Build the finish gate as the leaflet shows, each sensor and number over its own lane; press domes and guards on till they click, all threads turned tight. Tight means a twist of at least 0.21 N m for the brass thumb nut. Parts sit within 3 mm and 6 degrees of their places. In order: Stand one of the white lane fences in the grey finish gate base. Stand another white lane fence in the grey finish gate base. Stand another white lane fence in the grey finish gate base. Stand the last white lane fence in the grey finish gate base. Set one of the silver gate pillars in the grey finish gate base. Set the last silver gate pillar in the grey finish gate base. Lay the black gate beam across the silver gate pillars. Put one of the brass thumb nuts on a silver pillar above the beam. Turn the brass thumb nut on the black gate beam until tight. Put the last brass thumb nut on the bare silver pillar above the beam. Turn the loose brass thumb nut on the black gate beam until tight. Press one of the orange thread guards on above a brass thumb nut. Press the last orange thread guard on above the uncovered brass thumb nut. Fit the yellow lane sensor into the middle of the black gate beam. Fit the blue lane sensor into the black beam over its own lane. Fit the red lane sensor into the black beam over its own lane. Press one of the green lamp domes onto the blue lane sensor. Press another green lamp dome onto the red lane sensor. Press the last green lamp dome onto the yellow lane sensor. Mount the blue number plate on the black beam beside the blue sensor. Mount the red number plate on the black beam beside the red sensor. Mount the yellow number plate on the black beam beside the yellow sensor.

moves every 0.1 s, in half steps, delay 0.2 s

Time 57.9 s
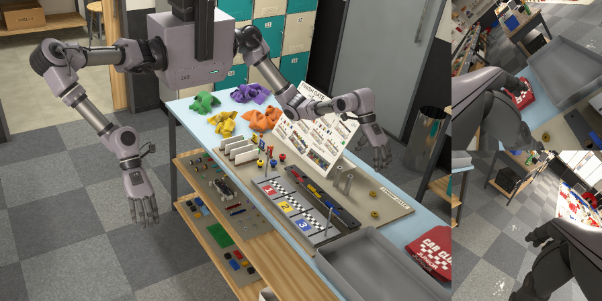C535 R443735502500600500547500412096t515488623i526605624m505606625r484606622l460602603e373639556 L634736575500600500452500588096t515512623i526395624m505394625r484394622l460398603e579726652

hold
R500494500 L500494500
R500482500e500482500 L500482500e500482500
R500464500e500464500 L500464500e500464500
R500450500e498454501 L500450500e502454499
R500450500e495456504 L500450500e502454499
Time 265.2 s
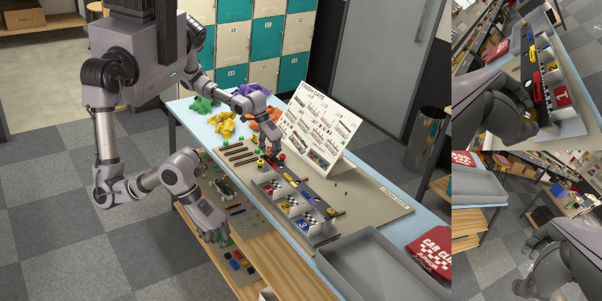C535 R493726465500600500586500448043t515518624i523576625m505576625r489540565l473538559e416726511 L552767628501600501445499583022t515471624i522434625m505434624r488459557l473462553e476710698

L496498498498616504500t500482494m500504499l500499499
L497498500497614503500i499510497m500505498r500498499
L497498500497614503500
L497498500500606503500
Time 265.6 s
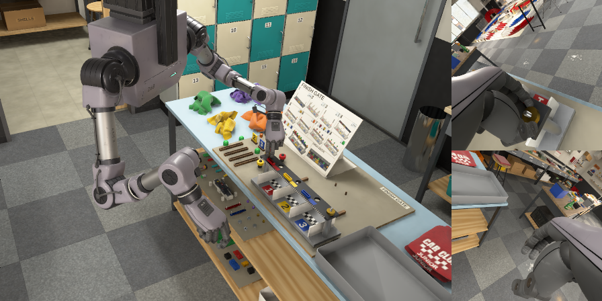C535 R493726465500600500586500448043t515518624i523576625m505576625r489540565l473538559e416726511 L552767629501600500524499597021t513470623i522433625m505435624r488458556l472461551e495707697

L497498497501568502500t505482494l500499499
L496498498501526502500
hold
L497498500t504479493
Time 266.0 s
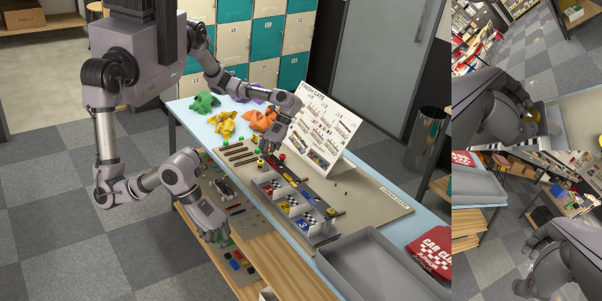C535 R493726465500600500586500448043t515518624i523576625m505576625r489540565l473538559e416726511 L552766628501600499569500573021t514471624i522434625m505436624r488457555l472460550e501715682

Lt503484496i499507498m500504499
Lt501495499i500502500m500501500
L496498501501496502500t500501500i500499500m500499500
L497494503
L498490501502490499500i500499500m500499500
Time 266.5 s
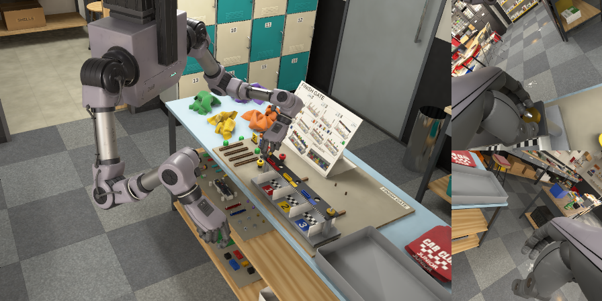C535 R493726465500600500586500448043t515518624i523576625m505576625r489540565l473538559e416726511 L552766628500600499568501573023t514473624i522434625m505436624r488457555l472460550e501715682

L500494500502454499500t501500500i500498500m500499500
L500500500500412500500t500503500i500497500m500497500r500501501l500501501
L500500503500390500500t500504500m500496500r500502504l500502504
L500500500499386498500m500497501r500501505
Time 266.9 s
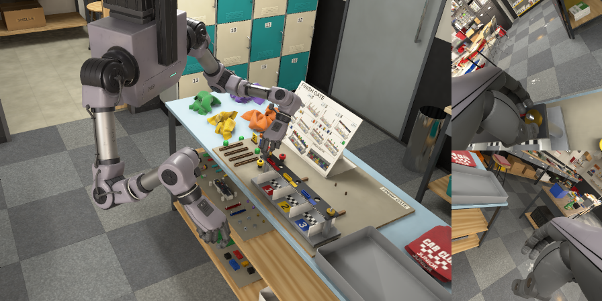C535 R493726465500600500586500448043t515518624i523576625m505576625r489540565l473538559e416726511 L552765628500600500550500587025t514473624i522432625m505434624r488457556l472460550e498709693

L499500496499386498500t501501500m500498501r500501505l500501505
L499498496497386497500r500501505l500501505
L499498496497386497500i500499500m500499500r500501505
L500500497497386497500r500501504l500501503
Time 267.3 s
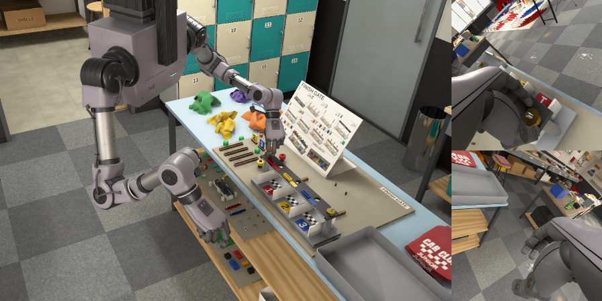C535 R493726465500600500586500448043t515518624i523576625m505576625r489540565l473538559e416726511 L552765628499600501470498595031t515476624i523430625m505431625r488459561l473462556e483705702

L502500499500386497500
L502498499502384499500l500500501
L502498499502386499500
L502500499503386497500
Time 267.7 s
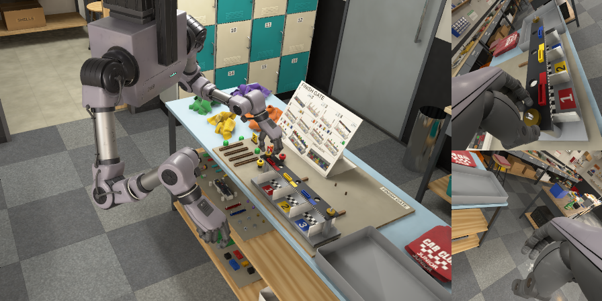C535 R493726465500600500586500448043t515518624i523576625m505576625r489540565l473538559e416726511 L552765628499600499409499542032t515476624i523430625m505430625r489460566l473463559e460723678

L502500499504386499500
L502498499503386500500
L503498500503384500500
L502500499503394500500
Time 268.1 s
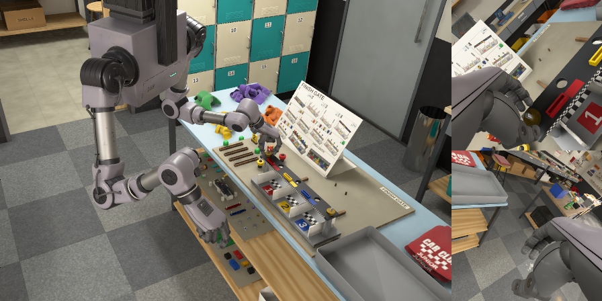C535 R493726465500600500586500448043t515518624i523576625m505576625r489540565l473538559e416726511 L552765628499600499408499461032t515476624i523430625m505430625r489460566l473463560e456731646

L502504499504434499500
L501506502
L498506501503494500500
hold
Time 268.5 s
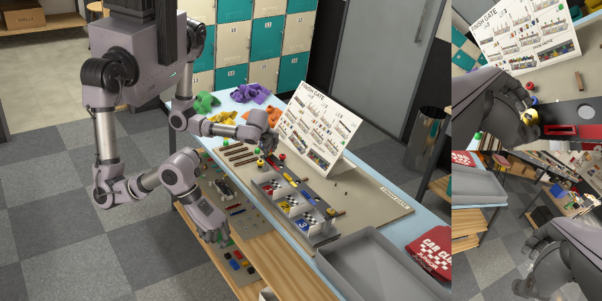C535 R493726465500600500586500448043t515518624i523576625m505576625r489540565l473538559e416726511 L553766628500600500447500415032t515476624i523430625m505430625r489460566l473463560e464732635

L500500500500500500500
hold
Lt500499500m500501500
Lt500496500i500503500m500504500
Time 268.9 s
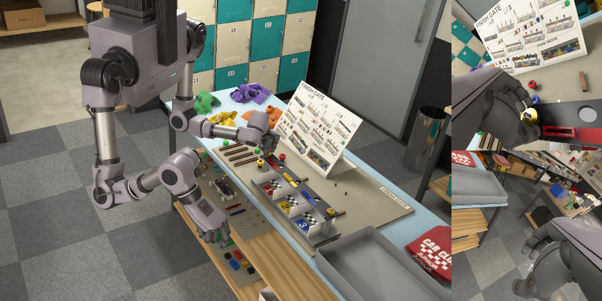C535 R493726465500600500586500448043t515518624i523576625m505576625r489540565l473538559e416726511 L552766628500600500448500415032t515476624i523430625m505430625r489460566l473463560e464732635

L500500500500502500500
L500500500500504500500t500496500i500503500m500504500
L500500500500510500500t500502500i500503500
L500502500500546500500t500494499i500502500m500502500
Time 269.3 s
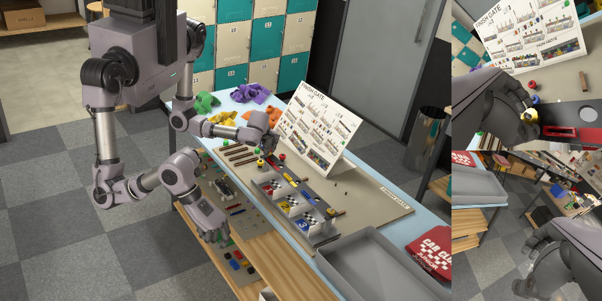C535 R493726465500600500586500448043t515518624i523576625m505576625r489540565l473538559e416726511 L552766628500600500447500415026t515474624i522432625m505434625r489460566l473463560e463732635

L500502500500586500500t502478494i499508498m500509497r500500498l500500498
L498500501500608500500t503467488i499513496m500514494r500500497
L498498501500610500500t503466486i499515495m500516493l500500497
L501498502499612498500t503466485i499517494m500517492r500500497
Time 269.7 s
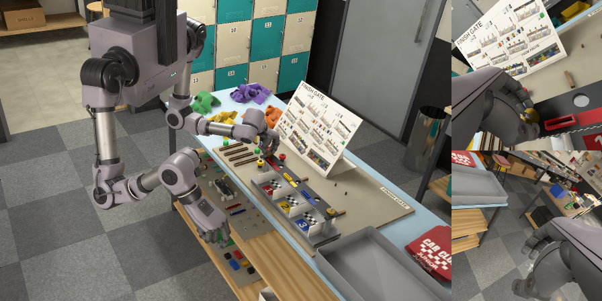C535 R493726465500600500586500448043t515518624i523576625m505576625r489540565l473538559e416726511 L552766628499600500417500445022t516472624i522434625m505435625r489460565l473462559e455731646

L501498502499612498500t503469487m500516493r500500497l500500498
L501498502499612498500t502472489i499514495m500514494l500500498
L500498500497612500500t502477492i499511497m500511496r500500497l500500498
L500498500497614500500t501480494i499509498m500509497l500500498
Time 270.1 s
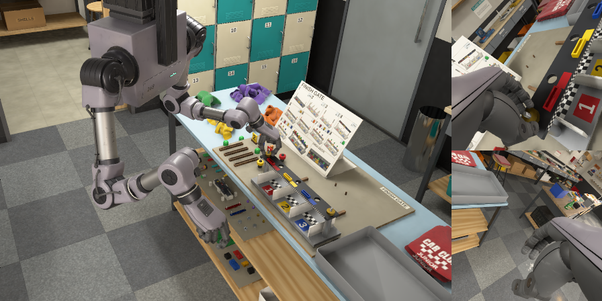C535 R493726465500600500586500448043t515518624i523576625m505576625r489540565l473538559e416726511 L552766628500600501403499525021t515471624i522435625m505436625r489460561l473462556e459724677

L501500502498614501500t501484495i499507498m500508497r500499497l500499498
L501500502498614501500t501486496i500506498m500507497l500499498
L501500502497614503500t501489497i500505499m500506498r500499498l500499498
L497500500497614503500i499507498r500499499
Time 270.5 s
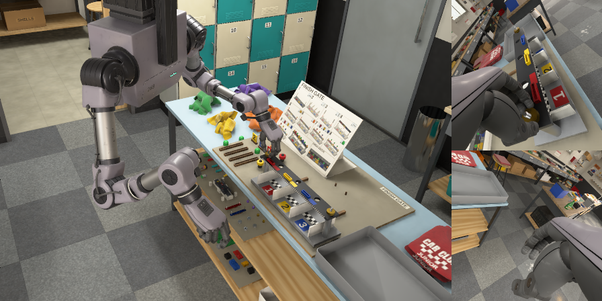C535 R493726465500600500586500448043t515518624i523576625m505576625r489540565l473538559e416726511 L552766628501600502462499593021t516471624i522434625m505437624r488459557l473462553e482707701

L497498500497614503500t501485496i499509498m500507498r500499499l500499499
L497500500498612501500t501484495i499510497m500508497r500498499
L497500500500604503500l500499499
L497498500500570503500t502484496i499509498
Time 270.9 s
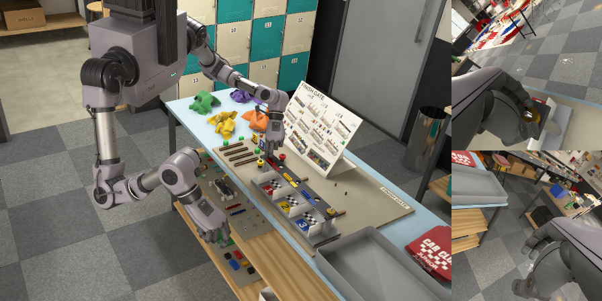C535 R493726465500600500586500448043t515518624i523576625m505576625r489540565l473538559e416726511 L552766628501600500534500594021t514471624i522434625m505436625r488458556l472461551e497710692

hold
Lt502484496i499507498m500505498
Lt502486496i500506498m500504498
Lt501490498i500503499m500502499
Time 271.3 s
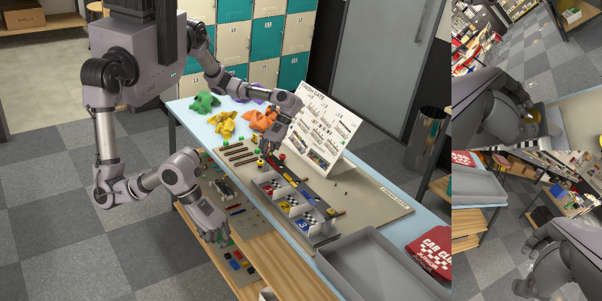C535 R493726465500600500586500448043t515518624i523576625m505576625r489540565l473538559e416726511 L552766628500600499569501573021t515472624i522435625m505437625r488457556l472460551e501715682

Lt500497500i500501500m500501500
Lt500501500i500500501m500500501
L498496501i500499500m500499500
L498492501502490499500
L500494500502452499500t500500499i500498499m500499499
L500498500502412499500t500503500i500496500m500496500r500501501l500500501
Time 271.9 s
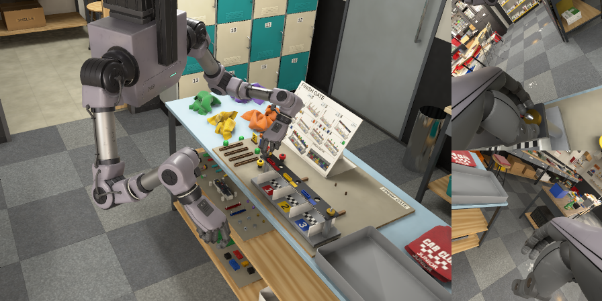C535 R493726465500600500586500448043t515518624i523576625m505576625r489540565l473538559e416726511 L552765628500600500567500574024t514474625i522434625m505436625r488457556l472460551e501714684

L498500501500394500500t500504500m500494500r500502505l500501504
L499500498499386498500r500501505l501502505
L500500497499386498500i500499500r500501505l501502506
L499500496496386498500i500499500m500499501r500501505
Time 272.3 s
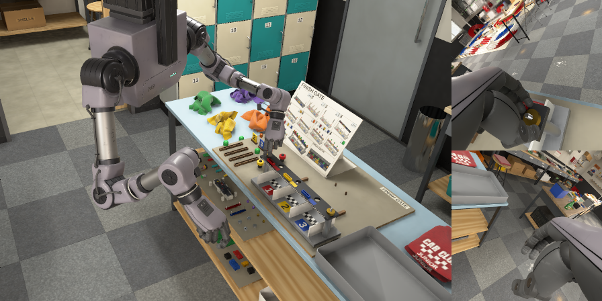C535 R493726465500600500586500448043t515518624i523576625m505576625r489540565l473538559e416726511 L552765628499600502501498600031t514477624i522431625m505431625r488458560l473461554e492704701

L500498494497386497500r500501504l500500503
L502498496499388496500r500501503l500500502
L503498497500384497500t501500500r500501502
L502500499500386497500
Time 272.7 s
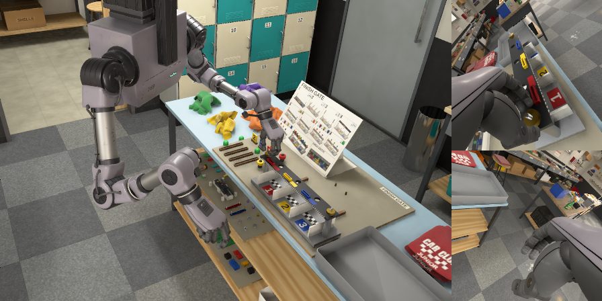C535 R493726465500600500586500448043t515518624i523576625m505576625r489540565l473538559e416726511 L552765628499600500427499568033t514477624i523430625m505430626r489459565l473462559e470714694

L502498499503386497500
L502500499503386500500
L502500499503386500500
L503498500504388499500
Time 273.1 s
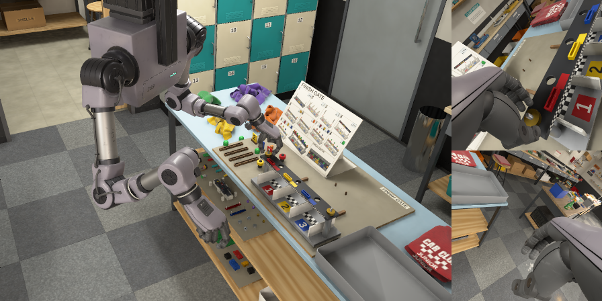C535 R493726465500600500586500448043t515518624i523576625m505576625r489540565l473538559e416726511 L552765628499600498400499490033t515477624i523430625m505430626r489460566l473463559e455729660

L500498497504386499500
L502500499504394499500
L502506499503430500500
L503512500503474500500
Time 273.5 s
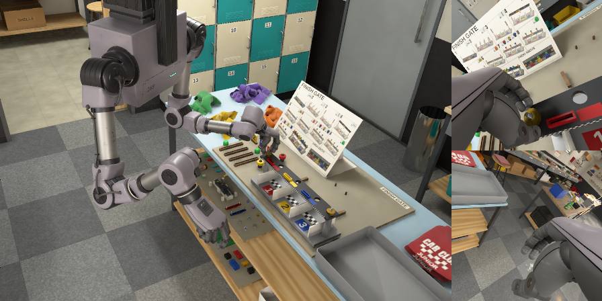C535 R493726465500600500586500448043t515518624i523576625m505576625r489540565l473538559e416726511 L552765628500600499438499421033t515477624i523430625m505430626r489460566l473463559e461732637

L498512501
hold
L500500500
hold
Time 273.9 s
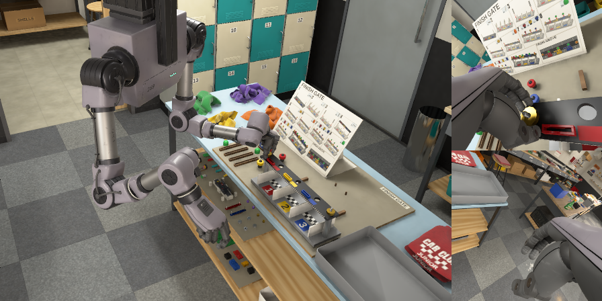C535 R493726465500600500586500448043t515518624i523576625m505576625r489540565l473538559e416726511 L552767628500600500448500415033t515477624i523430625m505430626r489460566l473463559e464732635

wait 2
Lt500497500i500503500m500504500
L502500499499502498500t500495500i500504500m500506500
Li500504500
L500500500500510500500t500496500i500504500m500501500
L500500500500544500500t500493498m500504498
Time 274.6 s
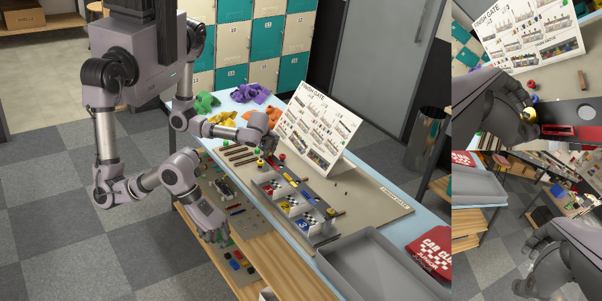C535 R493726465500600500586500448043t515518624i523576625m505576625r489540565l473538559e416726511 L552767628500600500446500416025t515474624i522433625m505434626r489460566l473463559e463732635

L498500501500580500500t501480493i499509497m500511495r500499498l500500498
L498500501500598500500t503468487i499515494m500517492r500500497
L500498500499606498500t502468487i499517494m500517493r500500497l500500497
L500498500499608498500t502468487m500517493r500500497
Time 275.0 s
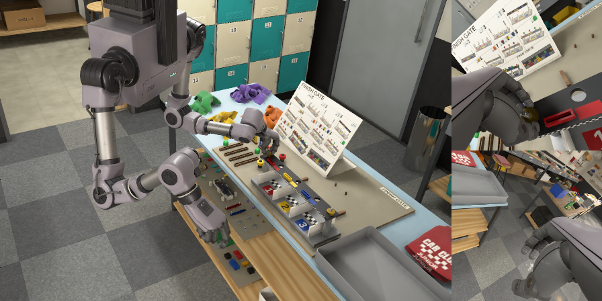C535 R493726465500600500586500448043t515518624i523576625m505576625r489540565l473538559e416726511 L552767628499600500409499459021t517471624i522435625m505436625r489460564l473463558e456731645

L499498498499610498500m500516493r500500497l500500498
L500498497499610498500t500471489i499515495m500514494r500500497l500500498
L500498497497600500500t498476491i499513496m500512495r500500497l500500498
L499498496497564500500t496479493i499511497m500511496r500499497l500499498
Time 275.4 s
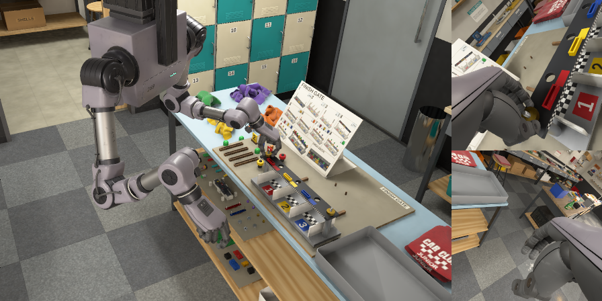C535 R493726466500600500586500448043t515518624i523576625m505576625r489540565l473538559e416726511 L552767628500600501404500528020t519470624i522435625m505436625r489460560l473463555e457725674

L500498500497524500500t495482494i500507498m500509497l500499498
Lt493485495i500506498m500508497r500499498l500499498
L501498502t493487496i500505499m500507497r500499498l500499498
Lt494491497i500503499m500505498r500499499
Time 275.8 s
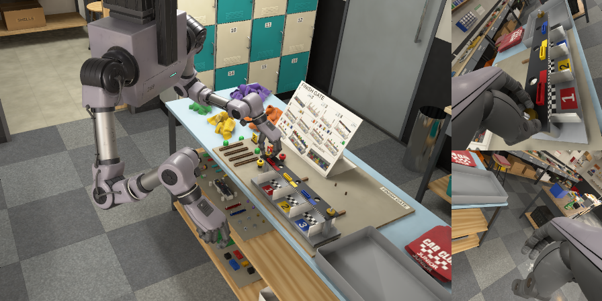C535 R493726465500600500586500448043t515518624i523576625m505576625r489540565l473538559e416726511 L552767627500600500416500554019t520470624i522437624m505436625r488459557l473461552e463720686

Lt498497499i500501499m500502499r500500501l500500501
L501500502500492500500t501500500i500500499m500501500
L503500500501456502500i500499500m500499500r500501501
L503500500501420502500t500501500
L502500499500402500500m500499500
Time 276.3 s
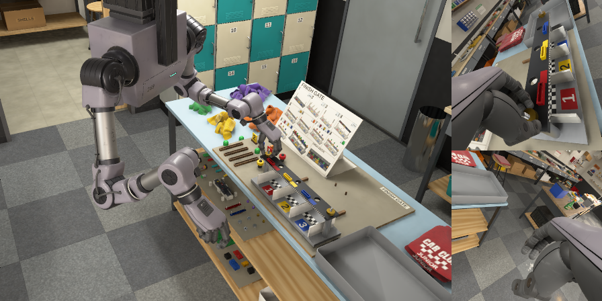C535 R493726465500600500586500448043t515518624i523576625m505576625r489540565l473538559e416726511 L552767628500600500409500541022t521472624i522435624m505435625r488459557l473461553e461722680

L500500500502404499500t500501499i500497500m500497499
L499500498503438500500t500502499i500496500m500496499
L499500498503474500500m500497500
Lt498502500r500501503l500501502
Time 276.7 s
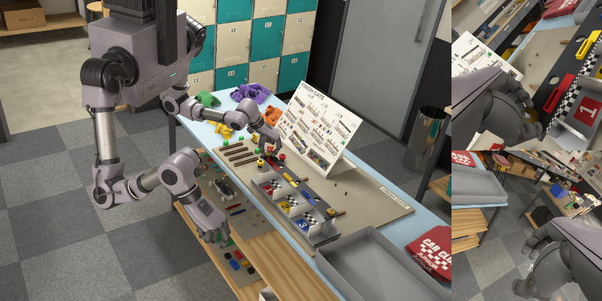C535 R493726465500600500586500448043t515518624i523576625m505576625r489540565l473538559e416726511 L552767628500600499401500484026t520474624i522433624m505432625r488459557l473461553e454730655

Lt497501501r500501506l500501504
Lt496501501i500499501m500501500r500501508l500501506
Lt497497501i500503501m500505500
L500500500500502500500t498496500
